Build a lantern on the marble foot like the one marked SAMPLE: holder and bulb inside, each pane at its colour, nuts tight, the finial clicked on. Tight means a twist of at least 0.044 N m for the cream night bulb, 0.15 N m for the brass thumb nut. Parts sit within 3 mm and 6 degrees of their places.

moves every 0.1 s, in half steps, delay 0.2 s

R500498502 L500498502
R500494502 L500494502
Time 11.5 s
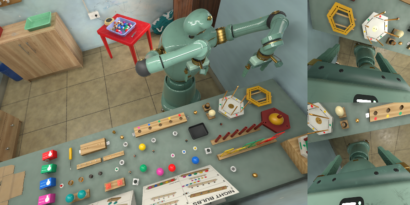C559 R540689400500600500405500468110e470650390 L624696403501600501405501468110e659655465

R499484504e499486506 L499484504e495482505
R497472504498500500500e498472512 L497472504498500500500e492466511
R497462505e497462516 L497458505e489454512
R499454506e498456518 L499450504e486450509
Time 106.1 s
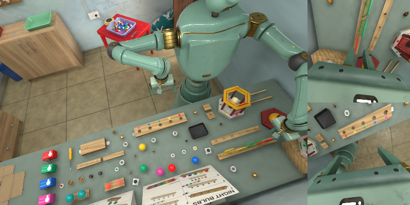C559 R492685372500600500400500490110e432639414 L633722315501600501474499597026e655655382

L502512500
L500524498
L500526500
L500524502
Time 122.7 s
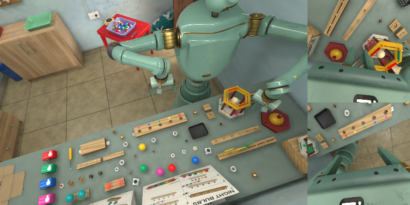C559 R492685373500600500400500490110e432639414 L623712347501600501438500579026e672635395

L554502429498534498500
L554500429498534500500
L556502428498534500500
L556502428498534500500
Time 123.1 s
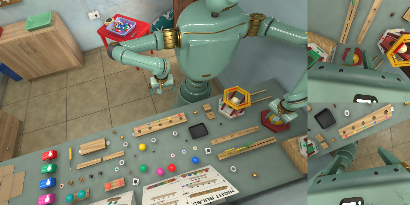C559 R492685373500600500400500490110e432639414 L636712331501600501461499592026e671642392

L553502433498532500500
L531502459498520498500
hold
hold
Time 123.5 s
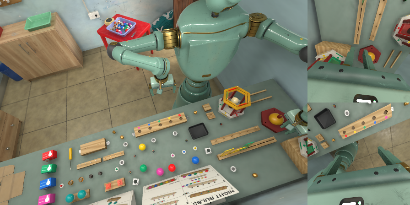C559 R492685373500600500400500490110e432639414 L647713318501600502482498598026e664647387

hold
hold
B501494502
B504483504
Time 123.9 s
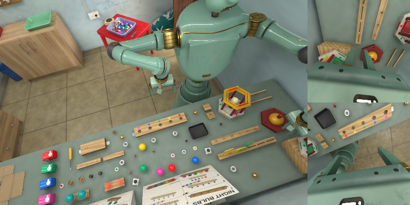C559 R492685373500600500400500490110e432639414 L646713318501600501483499598026e664647387

L494498499 B506471506
B508460509
B509451511
B510445512
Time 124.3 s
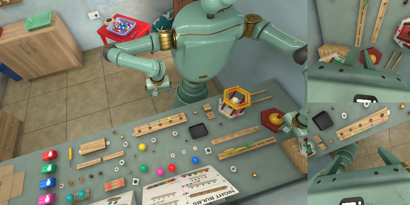C559 R482685368500600500401500489110e422639408 L638713316501600501481500598026e654647385

B511443513
B512443513
B511446512
B510452511
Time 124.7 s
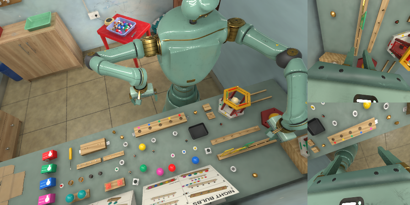C559 R461685357500600500401500485110e400639395 L619713312501600501477500597026e633647381

B508460509
B505469507
B503481504
hold
